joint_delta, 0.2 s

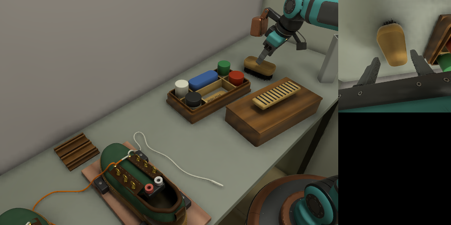R joints 32 -20 122 12 60 -33, 472 -209 86, 36 -2 -93, 5 100 -1, 67. Camera 128 693 629, 51 -54 -67, -75 -66 -4

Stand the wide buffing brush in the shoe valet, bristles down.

R491513519501466502500
